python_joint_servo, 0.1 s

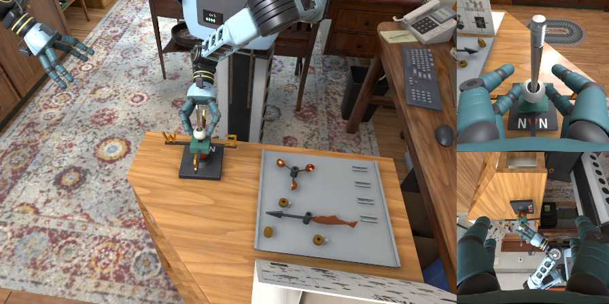R joints 117 77 -114 89 -44 94 1, 428 -333 1068, -13 63 -76, -98 -21 0, 112, tips 19 -66 131, 19 66 131, -19 66 131, -19 -66 131. L joints 112 -6 -126 122 55 -93 -120, 421 27 942, 81 23 -55, 27 -96 0, 50, tips 19 33 131, 19 -33 131, -19 -24 133, -19 25 133. Torso joints 695. Base. Camera 1004 319 1584, -62 -22 -75, -34 94 1
right.servo_j([2.049, 1.346, -1.982, 1.547, -0.770, 1.632, 0.012])
right.gripper.move(0.112)
right.move_thumb(0.019, -0.066, 0.131)
right.move_index(0.019, 0.066, 0.131)
right.move_middle(-0.019, 0.066, 0.131)
right.move_ring(-0.019, -0.066, 0.131)
left.servo_j([1.949, -0.107, -2.205, 2.121, 0.958, -1.631, -2.094])
left.gripper.move(0.050)
left.move_thumb(0.019, 0.033, 0.131)
left.move_index(0.019, -0.033, 0.131)
left.move_middle(-0.019, -0.024, 0.133)
left.move_ring(-0.019, 0.025, 0.133)
torso.move(0.695)
base.move(0.000, 0.000, 0.000)

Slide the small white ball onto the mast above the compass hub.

left.servo_j([1.910, -0.132, -2.242, 2.093, 0.930, -1.621, -2.071])
left.move_middle(-0.019, -0.013, 0.130)
left.move_ring(-0.019, 0.015, 0.131)
